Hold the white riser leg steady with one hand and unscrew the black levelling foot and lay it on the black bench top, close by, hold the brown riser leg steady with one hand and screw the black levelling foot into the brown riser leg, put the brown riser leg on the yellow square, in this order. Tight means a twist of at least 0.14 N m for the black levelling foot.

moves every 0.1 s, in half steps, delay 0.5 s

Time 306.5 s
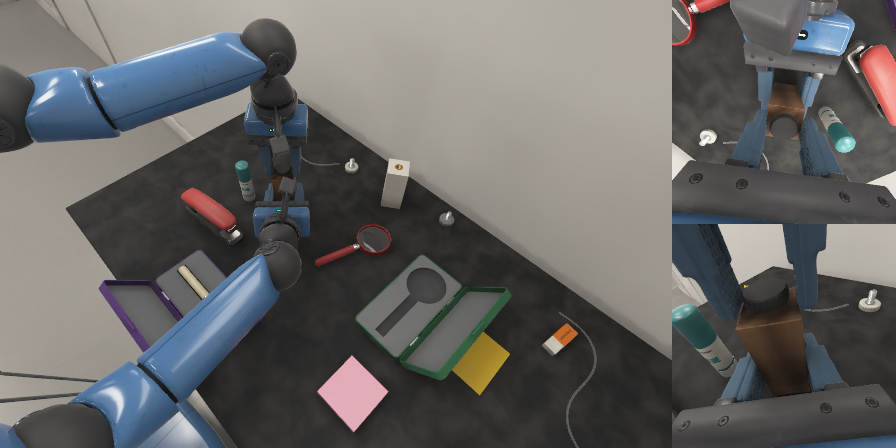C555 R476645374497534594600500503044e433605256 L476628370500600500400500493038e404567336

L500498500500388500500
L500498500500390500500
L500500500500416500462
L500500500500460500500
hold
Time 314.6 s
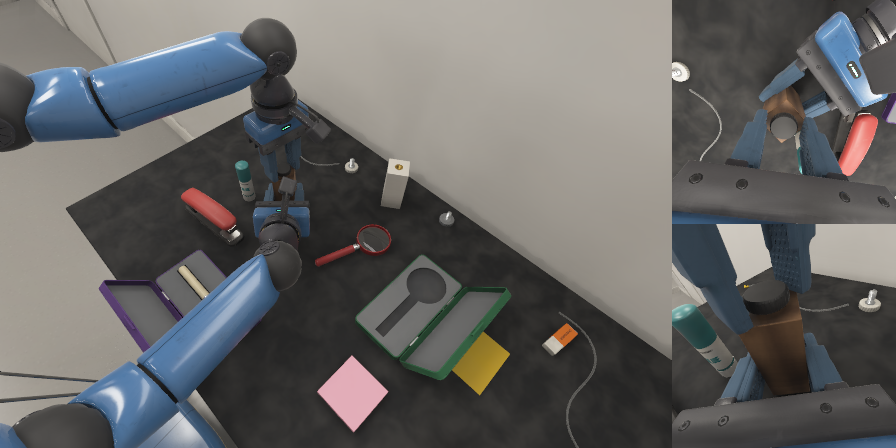C555 R476645374497534594600500503044e433605256 L476628370499600500432499427038e404567336

hold
hold
hold
hold
hold
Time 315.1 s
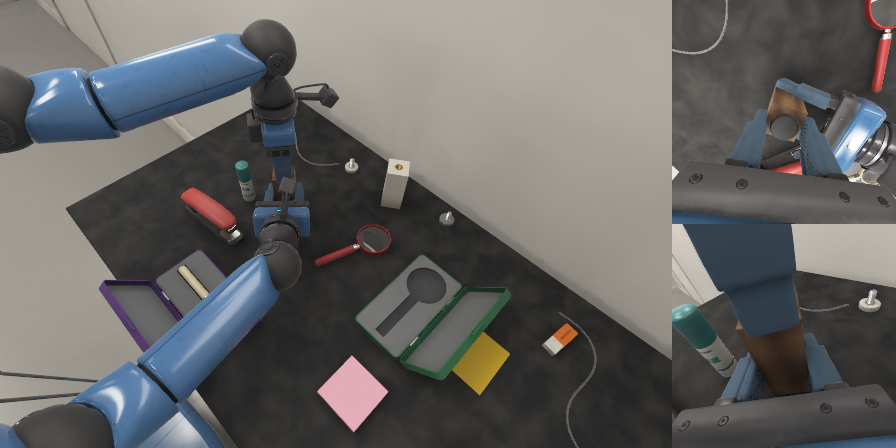C555 R476645374497534594600500503044e433605256 L476628370500600500523500403038e404567336

hold
L500500500500526500500
L500500500500570500500
L500500500500600500500
L500500500500610500500
L498500500498612500500
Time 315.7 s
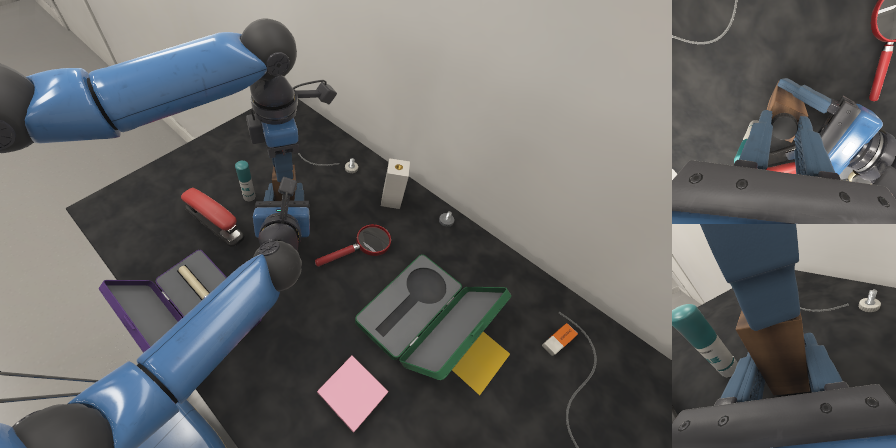C555 R476645374497534594600500503044e433605256 L476628370500600500527500404028e404567336

L498500500498612500500
L498500500500612500500
L498500498500610500500
L500500498500610502500
L500498500500612502500
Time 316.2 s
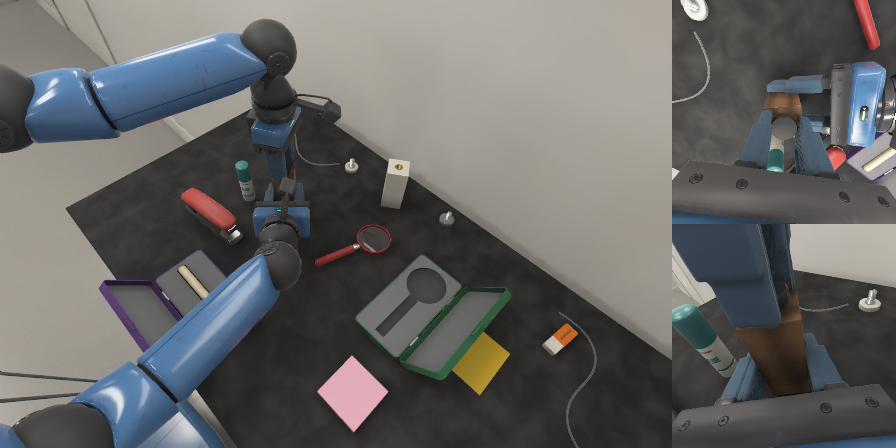C555 R476645374497534594600500503044e433605256 L476628370500600500462500408028e404567336

L498498500500612500500
L498498500500612500500
L498498500500612502500
L498498500500610502500
L498498500500612500500
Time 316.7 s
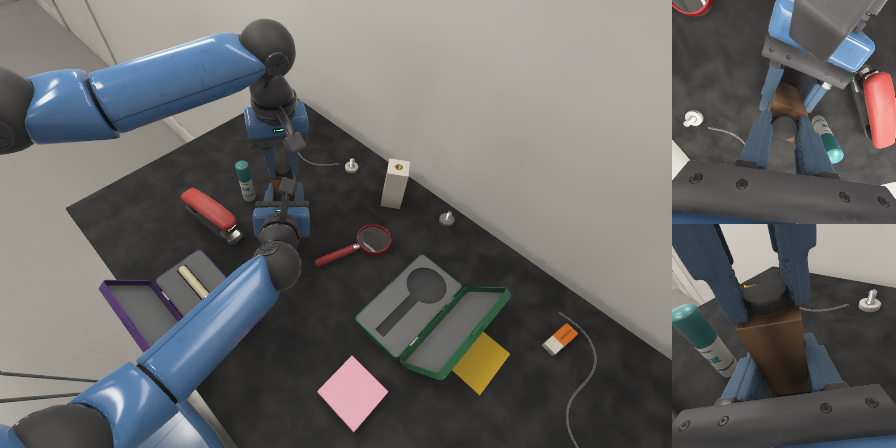C555 R476645374497534594600500503044e433605256 L476628370500600500401500488028e404567336

L498498500500612500500
L498498500502612502500
L500498500502612502500
L500498500500610500500
L498498500500610500500
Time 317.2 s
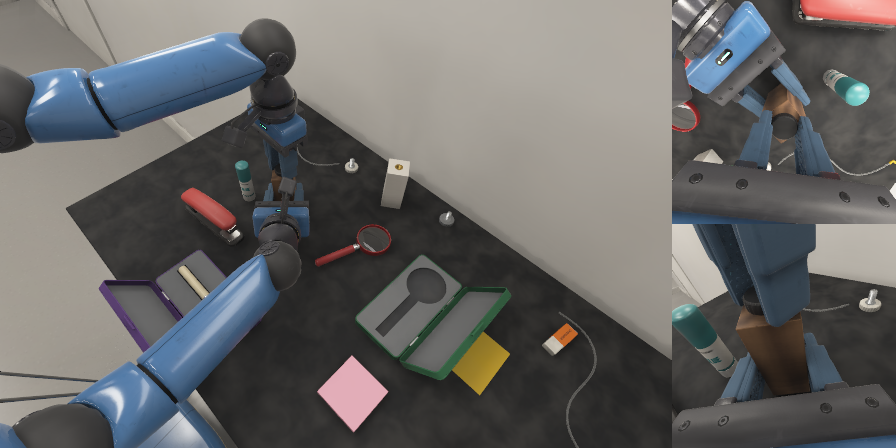C555 R476645374497534594600500503044e433605256 L476628370500600499441501581028e404567336

L498498500502612500500
L498498500502612500500
L498498500500612500500
L500498500500612500500
L500498500500612500500
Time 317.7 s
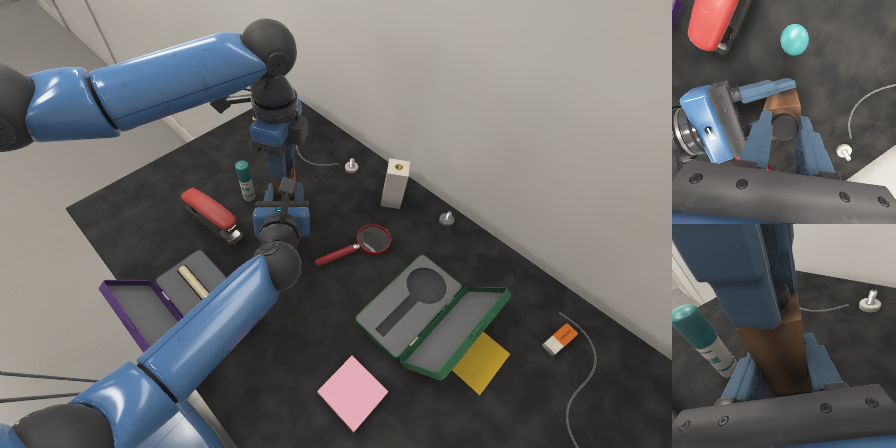C555 R476645374497534594600500503044e433605256 L476628370500600499542501591028e404567336

L500498500500612500500
L500498500500610500500
L498498500500610500500
L498498500500586500500
L498498500500542500500
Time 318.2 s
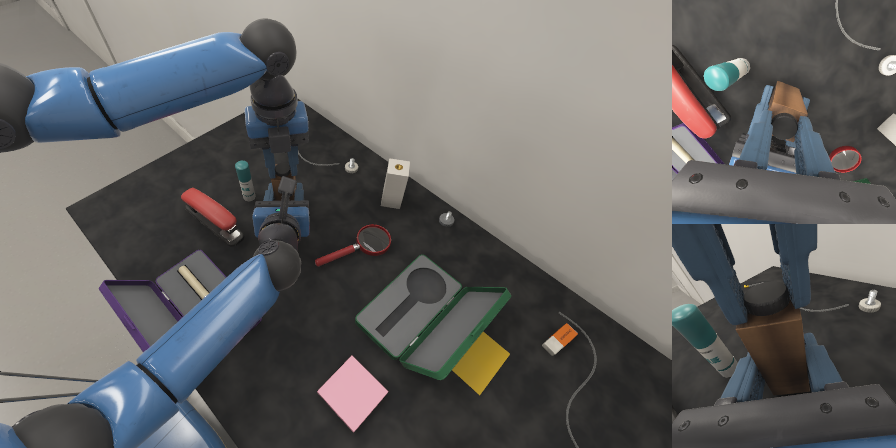C555 R476645374497534594600500503044e433605256 L476628370500600499600500507028e404567336

hold
hold
L500498500500500500514
L500498500500500500510
hold
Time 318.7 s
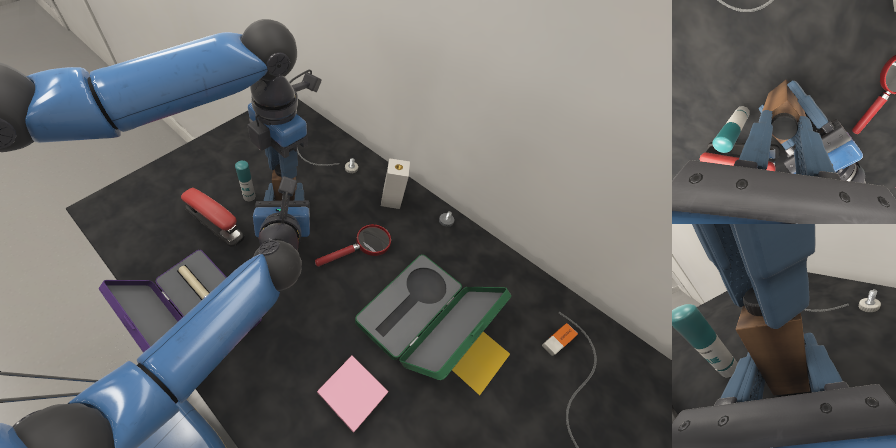C555 R476645374497534594600500503044e433605256 L476628370499600500562500421028e404567336

hold
hold
hold
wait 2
L500498498500492500500
L500498498500452500500
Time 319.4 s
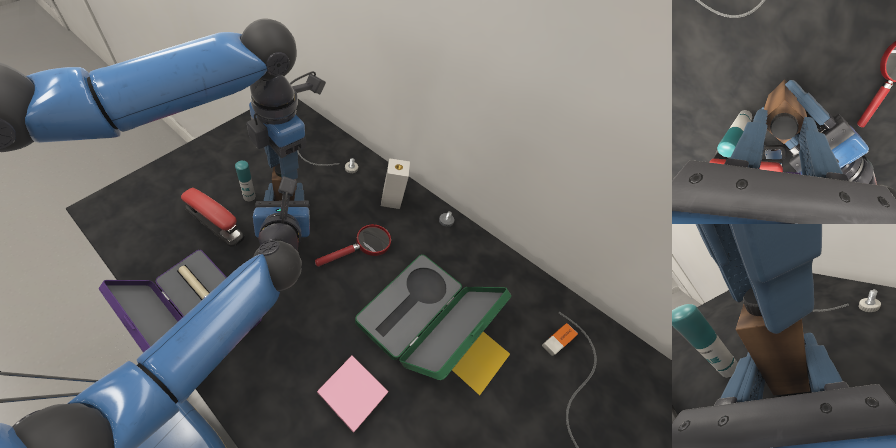C555 R476645374497534594600500503044e433605256 L476628370500600500558500418042e404567336

L500500500500412500500
L500500500500394500500
L500500500500390500500
L498500500500388500500
L498500500500388502500
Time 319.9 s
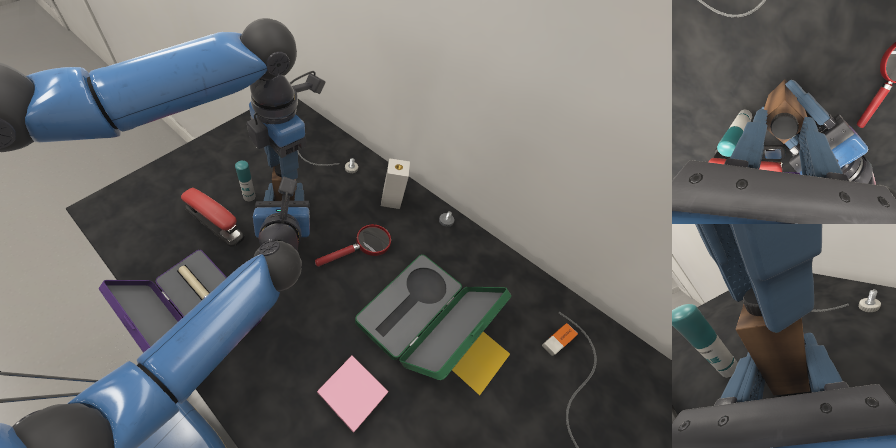C555 R476645374497534594600500503044e433605256 L476628370500600500560500420038e404567336

L500498500500388502500
L500498500502388500500
L500500498502390500500
L500500498500390500500
L500498500500388500500
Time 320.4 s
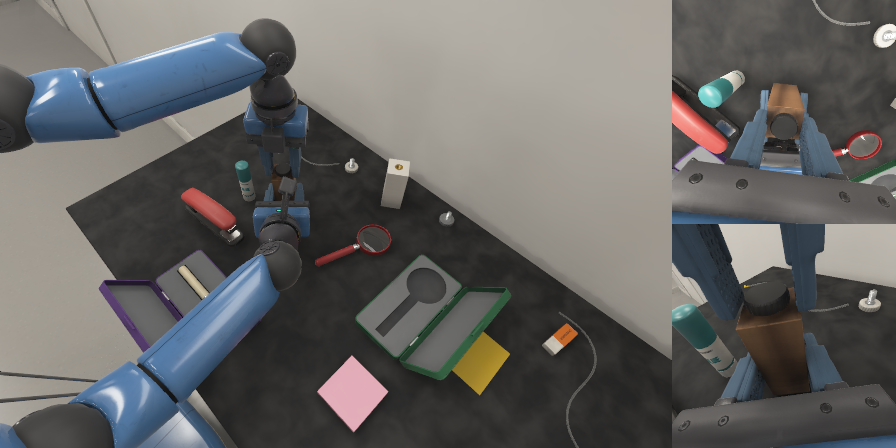C555 R476645374497534594600500503044e433605256 L476628370500600500600500503038e404567336

L500500500500388500500
L500500500500388500500
L500498500500390500500
L500498500500390500500
L500500500500388500500
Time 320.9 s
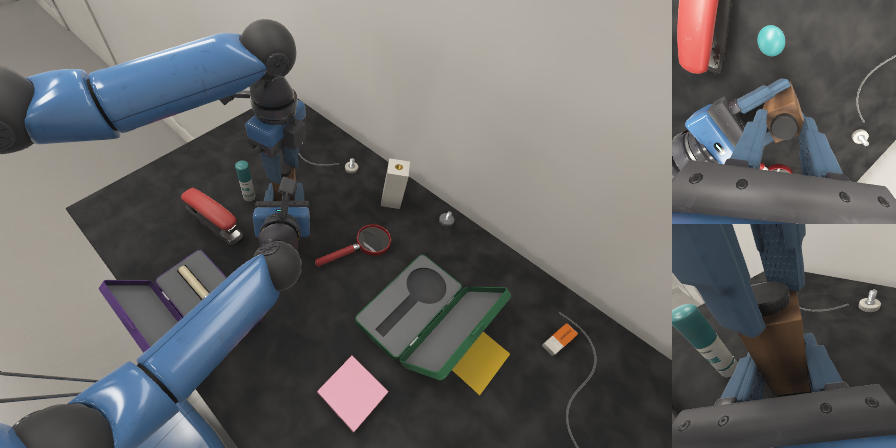C555 R476645374497534594600500503044e433605256 L476628370500600500546500589038e404567336

L500500500500388500500
L500498500500390500500
L498498500500390500500
L498500500500388500500
L500500500500388500500
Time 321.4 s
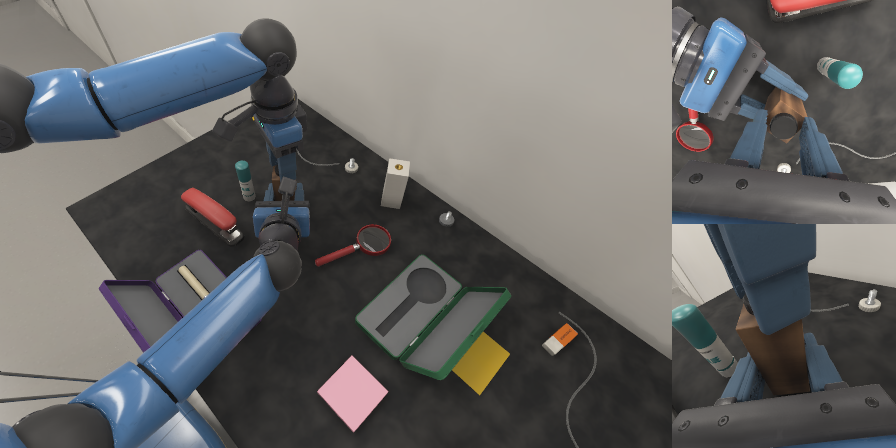C555 R476645374497534594600500503044e433605256 L476628370500600500445500584038e404567336

L500500500500390500500
L500500498500390500500
L500500498500388500500
L500498500502388500500
L500498500502390500500
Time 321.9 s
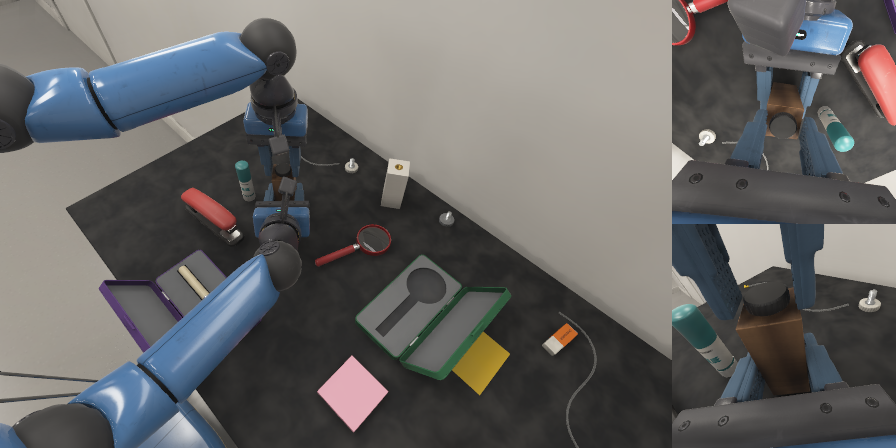C555 R476645374497534594600500503044e433605256 L476628370500600500400500493038e404567336

L500500500500390500500
L500500500500396500493
L500500500500434500500
hold
L500498500500498500493
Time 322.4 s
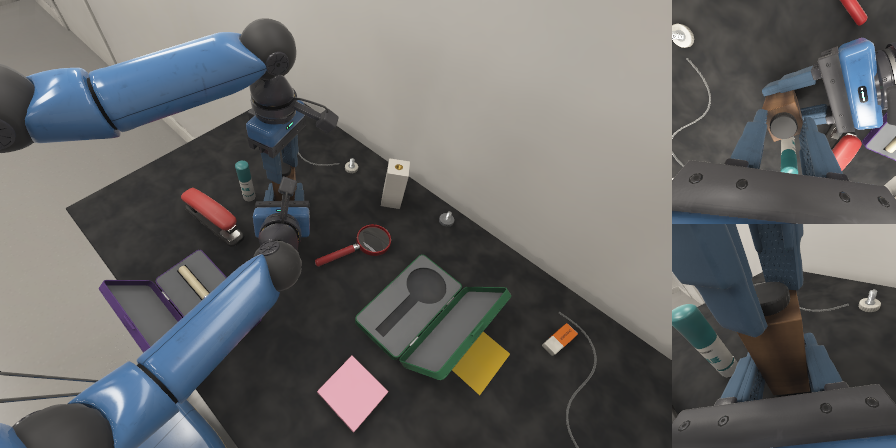C555 R476645374497534594600500503044e433605256 L476628370500600500458500409038e404567336

L500498500
hold
L500498500500508500493
L500498500500546500500
L500498500500590500500
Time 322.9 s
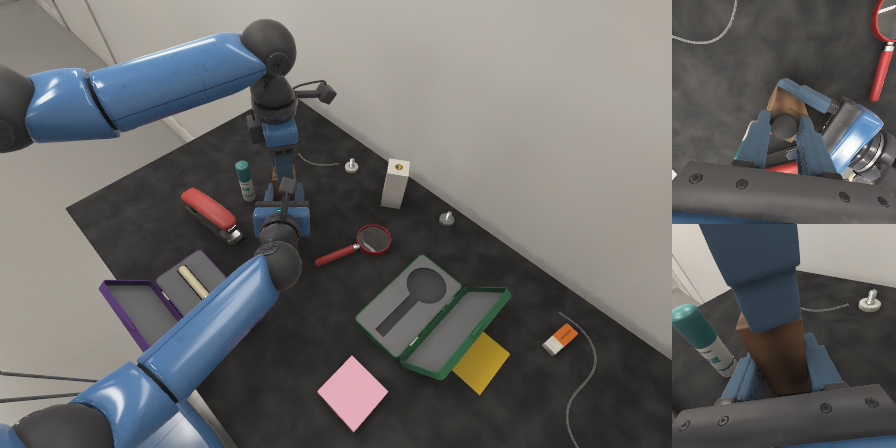C555 R476645374497534594600500503044e433605256 L476628370500600500527500404031e404567336

L500498500500608500500
L500498500500610500500
L498498500500612500500
L498498500500612500500
L498498498500610500500
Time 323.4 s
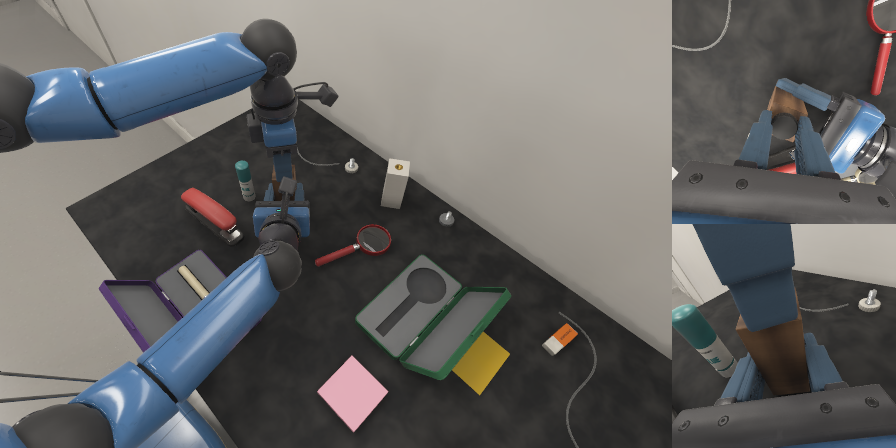C555 R476645374497534594600500503044e433605256 L476628370500600500512500401029e404567336

L500498498500612500500
L500498498500612500500
L500498500500610502500
L498498500500612502500
L498498500500612500500
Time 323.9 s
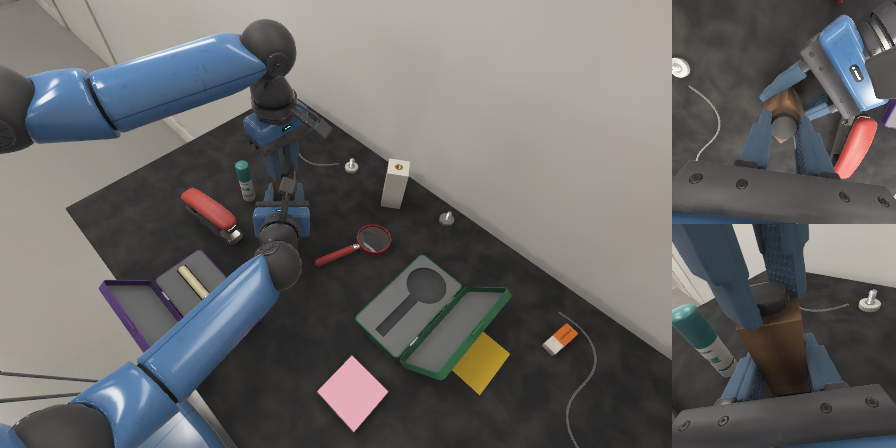C555 R476645374497534594600500503044e433605256 L476628370500600500420500440029e404567336

L498498500500612500500
L498498500500610502500
L498498500500610502500
L498496500500612500500
L498496500500612500500
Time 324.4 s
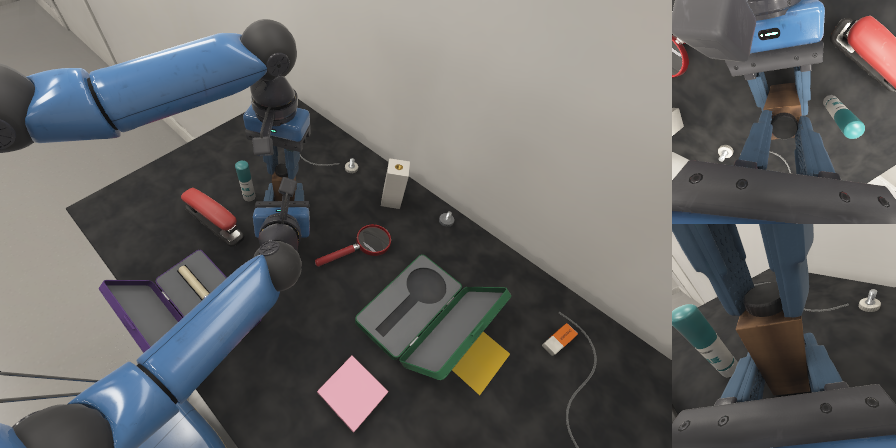C555 R476645374497534594600501503044e433605256 L476628370500600500408500540029e404567336

L498498500502612500500
L498498500502610500500
L498498500500610502500
L498496500500612502500
L500496500502612500500
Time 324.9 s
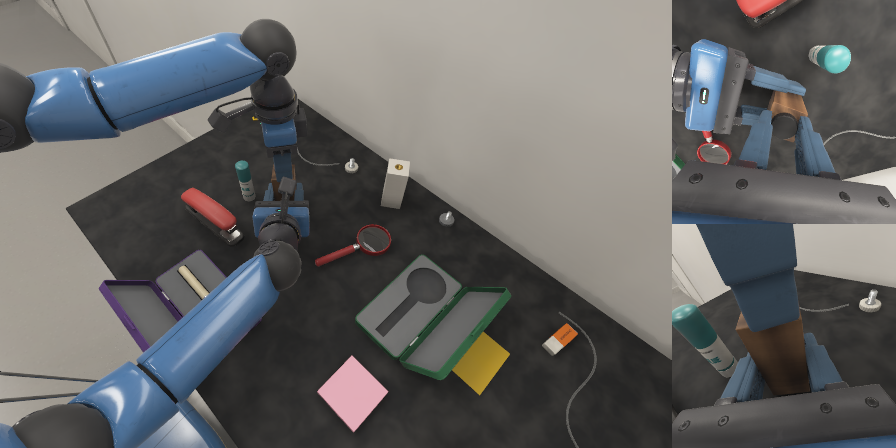C555 R476645374497534594600500503044e433605256 L476628370500600499490501600029e404567336

L498498500500612500500
L498498500500612500500
L498496500500610500500
L498496500500612500504
L500496500500614500500
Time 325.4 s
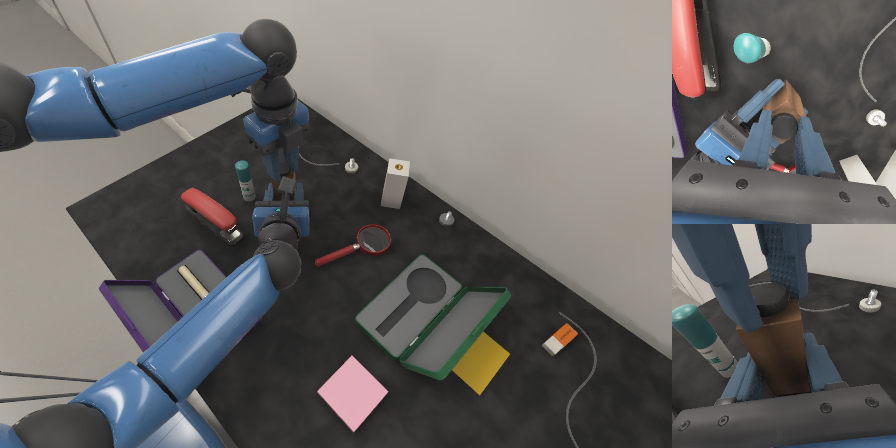C555 R476645374497534594600500503044e433605256 L476628370500600499582501557029e404567336

L498498498500606500504
L498498498500568500500
hold
hold
L500498500500502500504
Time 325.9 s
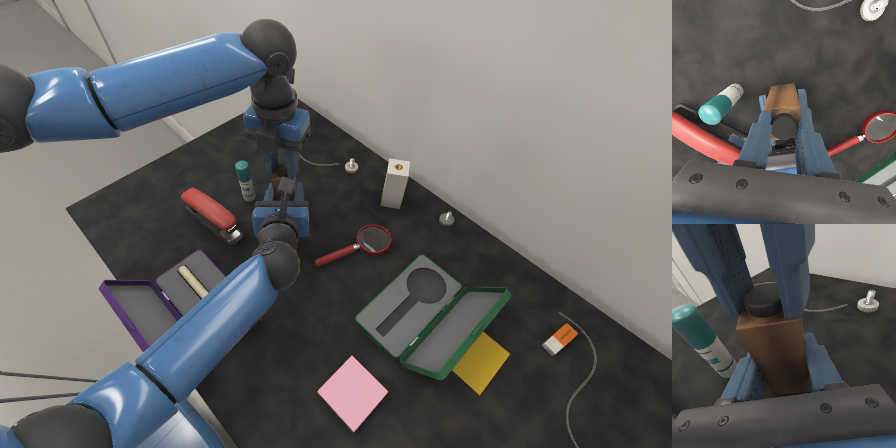C555 R476645374499534594600500502044e433605255 L476628370500600500590500457030e404567336

hold
hold
L500498500500502500515
L500498500500502500513
hold
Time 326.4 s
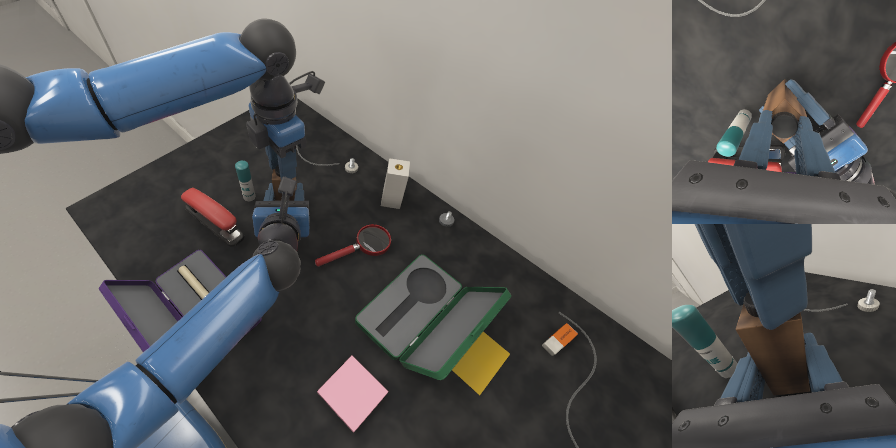C555 R476645374498534594600500502044e433605256 L476628370500600500558500419028e404567336

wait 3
L498492500500500500503
L500476500
L496456502502496498508
L488436505503492490500
R500492500 L479430510505484480505
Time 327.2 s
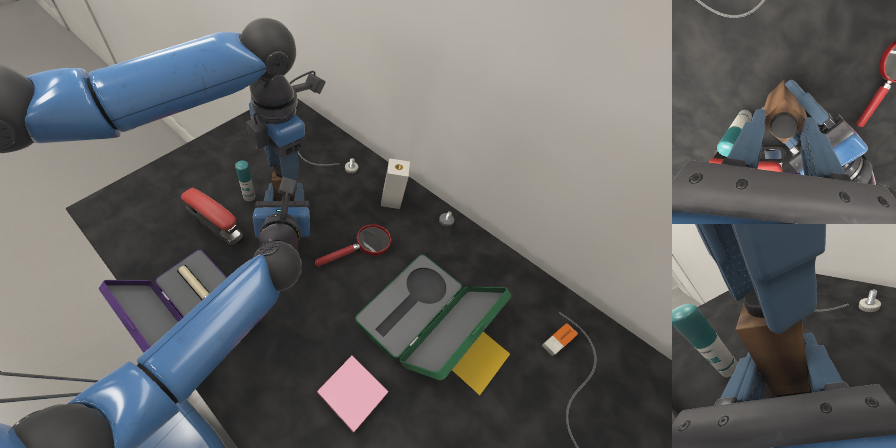C555 R476645374497534594600500503044e433605256 L476628370500600500558500418042e404567336

R500480500 L469432514508478471500
R500468500 L463434517510474467505
R502454498 L457428517509468463500
R504440496502496500500 L451424519511466459505
R509434491502480500500 L447424522511464455500
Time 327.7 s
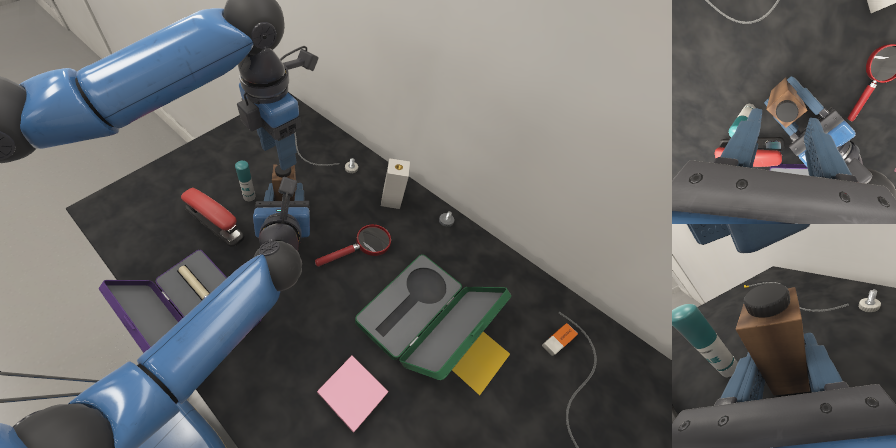C555 R476645374497534594600500503044e433605256 L475616371506600502561498421055e402571335

R517434485500464500500 L450430524511464455504
R523432480500454500500 L455440523511466459500
R527430478500450500500 L459450521510470465500
R528428476500450500500 L469464516508478473500
R528428474500450500500 L479476512505486482500
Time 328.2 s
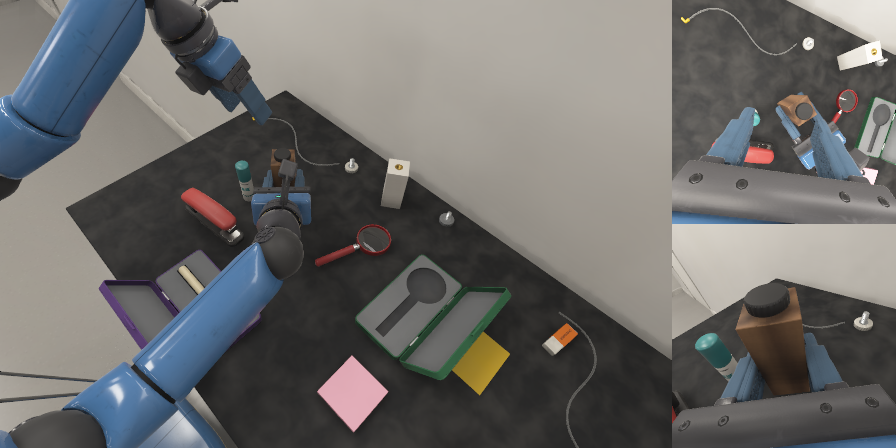C555 R477633374494534594600500506044e432605254 L463596376538591518577480440065e386587333

R524434474500454500500 L488488505
R523442478500460500500 L496496500502498498500
R517458483500470500500 L500500500
R511470489500480500500
R506484494
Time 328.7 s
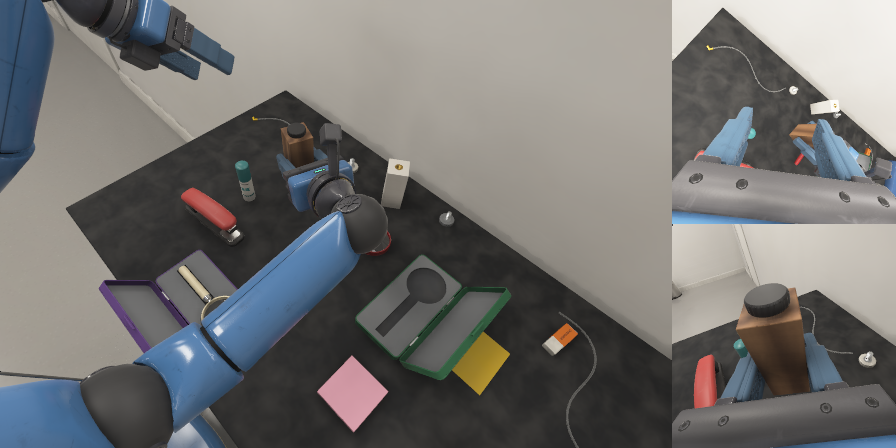C555 R483615368456534583588500547044e449598263 L453583381557573538581458458069e373597328

hold
hold
hold
hold
B500497500
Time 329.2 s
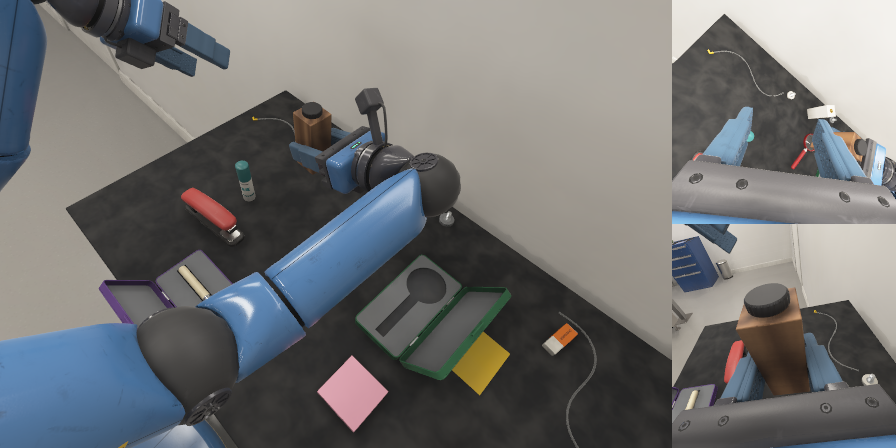C555 R488603363434534567571500570044e465585273 L452582382558571539580456459069e372598328

B499491500
R500498498 B498483500
B498476500
B497470500
B497465500
B496459500
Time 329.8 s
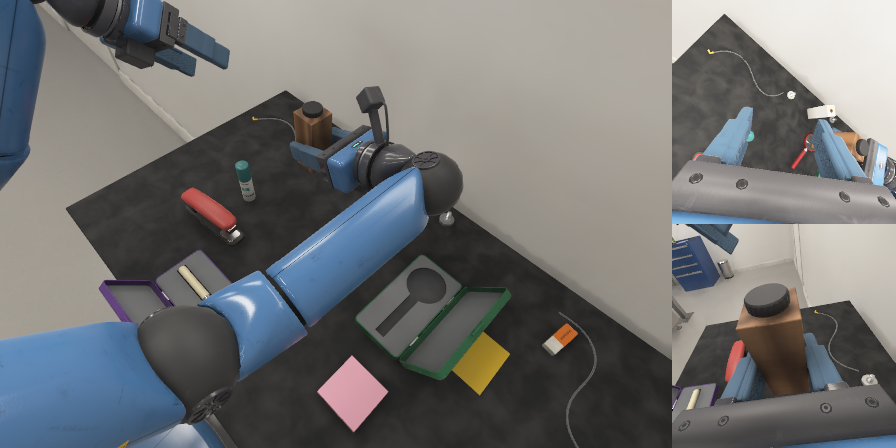C555 R488603363434534567571500570044e465584273 L452582382558571539580456459069e372598327

B496455501
B496451501
B496448500
B495445500
B495443500
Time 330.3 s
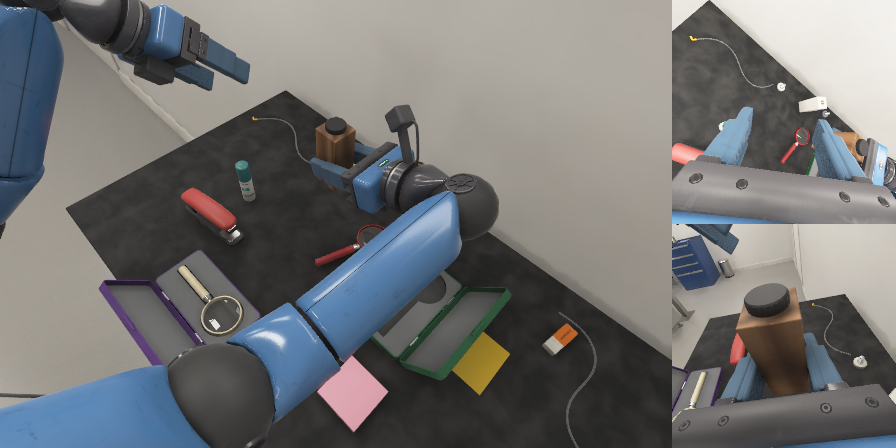C555 R498603353434534567571500570044e475585262 L462582371558571539580456459069e382598317

B495442501
B494442501
B494443500
B495444500
B496447500
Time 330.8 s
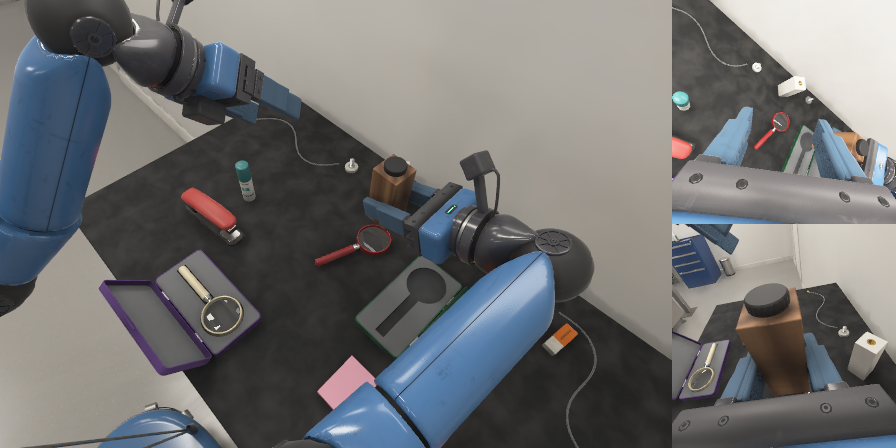C555 R517603333434534567571500570044e495585243 L481582352558571539580456460069e401598298

B496451500
B496454500
R496498502500498500500 B496458501
B496464501
R498498500500500500500 B497470500
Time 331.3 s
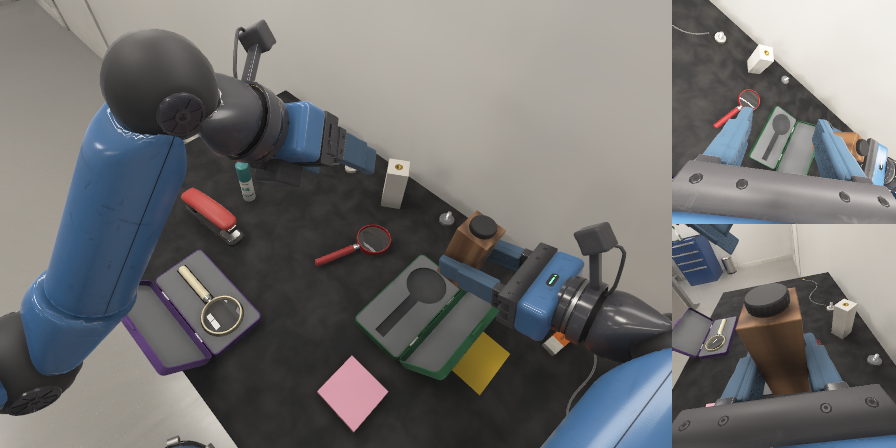C555 R540603311434534567571500570044e517585220 L503582329558571540580456460069e423598275

B498476500
B499482500
B499489500
hold
hold
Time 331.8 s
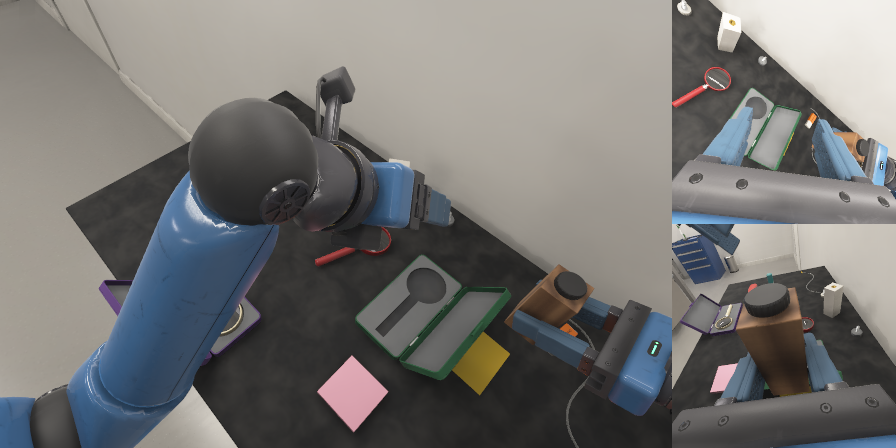C555 R557603293433534566570500571044e534584203 L521582312558571540581457460069e440598258

hold
hold
hold
hold
hold
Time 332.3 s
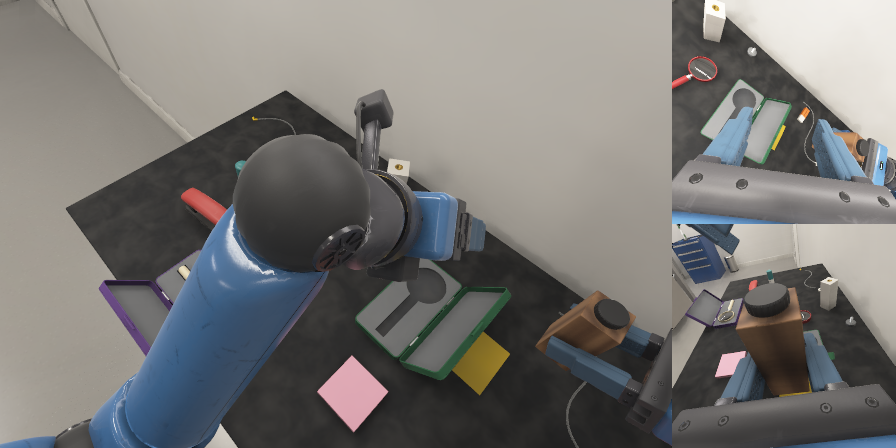C555 R563603287433534566571500571044e540584197 L527582306558571540581457460069e446598251

hold
hold
L498500500
R500508500e500508500 L500508500e500508500
R500522498e500524500 L500522498e500524500
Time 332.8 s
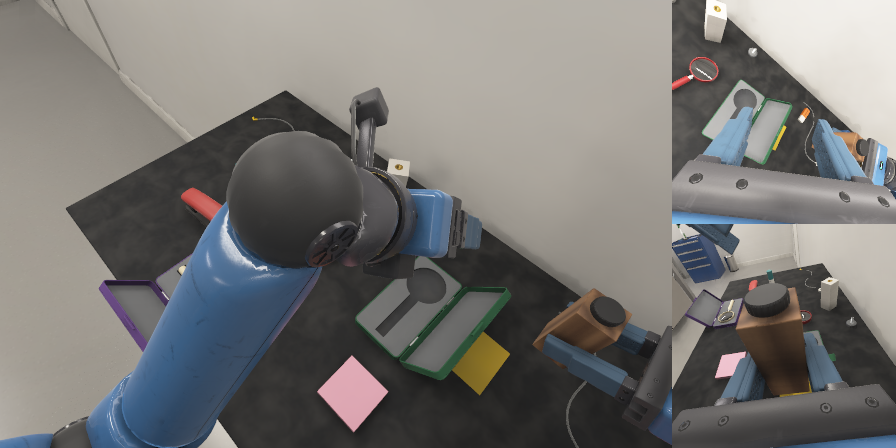C555 R563603288433534566571500571044e540584197 L526582306558571540581456460069e446598252

R500536498e500538500 L500536498e500538500
R500546500e500542500 L500546500e498544498
R500552500e500542500 L500552502e494546496
R500544500e500540500 L500546500e496542498
R500536500e500540500 L498538498e500540500
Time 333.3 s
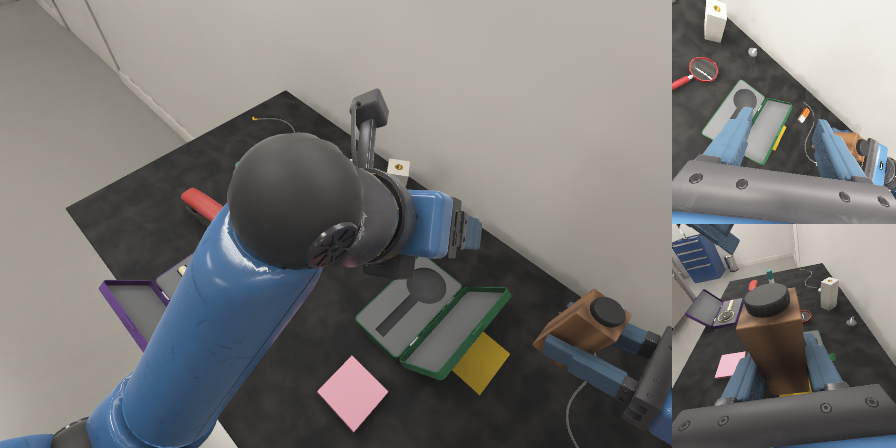C555 R563604288433534566571500571044e540585197 L526583306558571540581456460069e446598252

R500538500e500540500 L498538498e500540500
R498540498e500540500 L500538500e500540502
R500538500e500540500 L500538500e502538502
R500532500e500540500 L500532500e504538504
R500520500e500536500 L500522500e508532505
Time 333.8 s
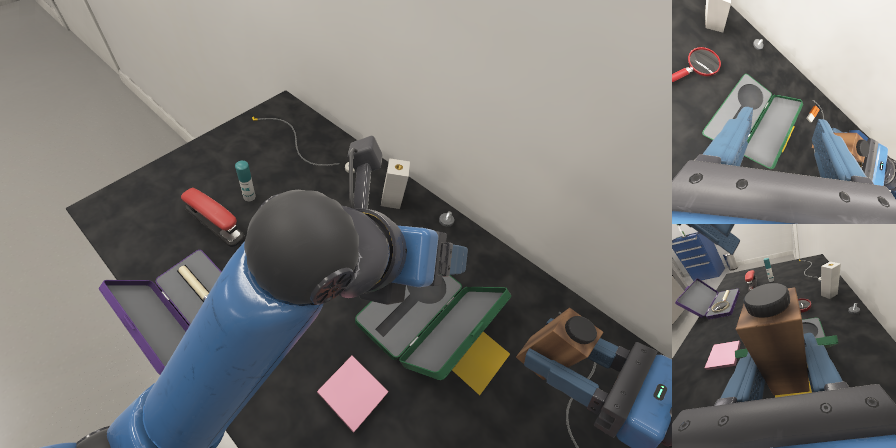C555 R563616287433534566571500571044e540596197 L526595306558571540581456460069e445610251

hold
hold
hold
R498502498
hold
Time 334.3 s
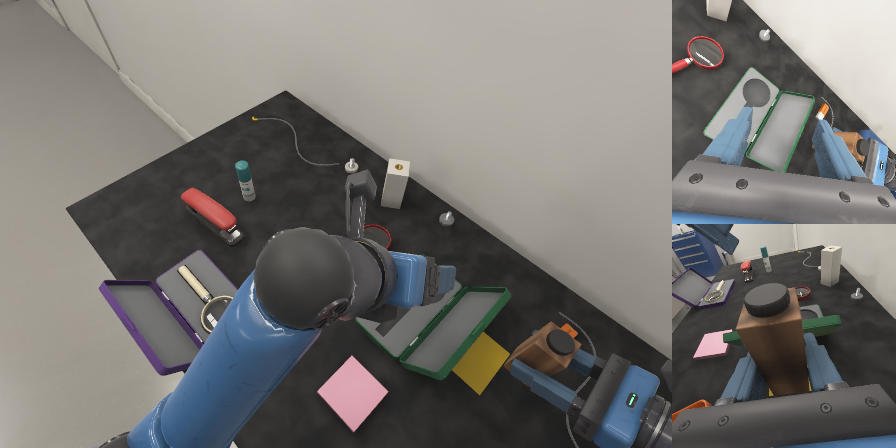C555 R563627288433534566571500571044e540607197 L526606306558571540581456460069e446621251

R498504502
R494512506
R489524511
R483538517500502500500
R479546521
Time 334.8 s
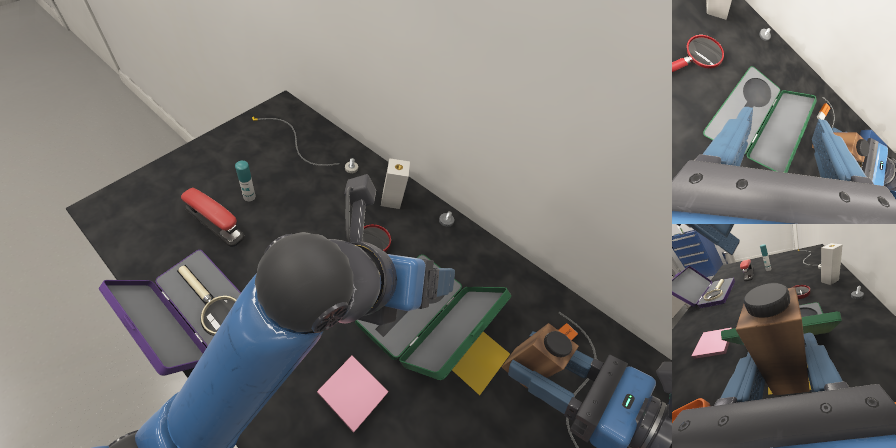C555 R563628287433534566571500571044e540609197 L526607306558571540581456460069e446623252

R479546521500502500500
R483540519
R489532513500502498500
R493522509
R494518504
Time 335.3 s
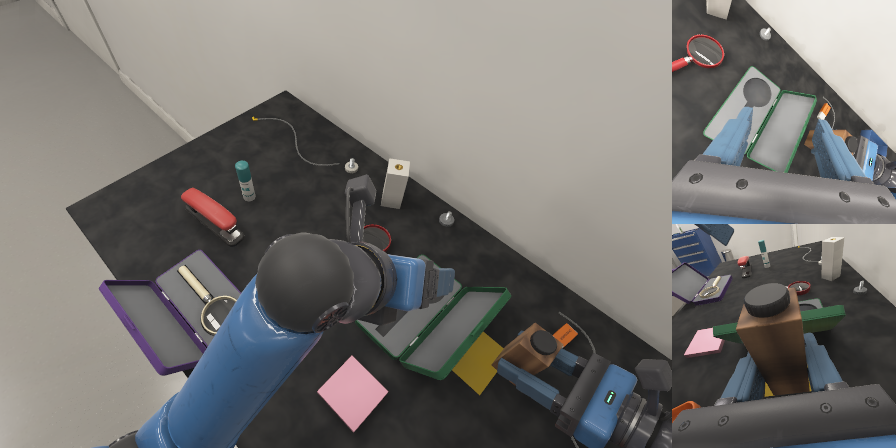C555 R561633290434534567571500571044e539609198 L526607306558571540581456460069e446623252

R496512502
R500506500
hold
hold
R500504500500500500520 L500500500
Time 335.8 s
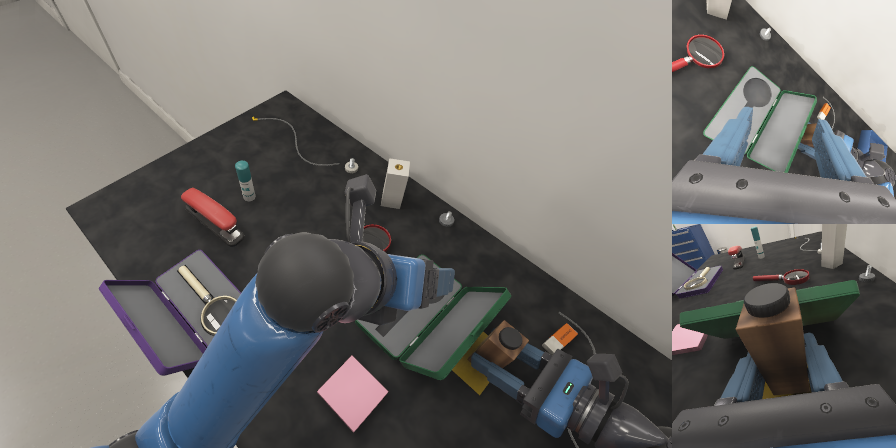C555 R557643295435534568572500570044e538609201 L526607306558571540581456460069e446623252

hold
hold
hold
hold
hold
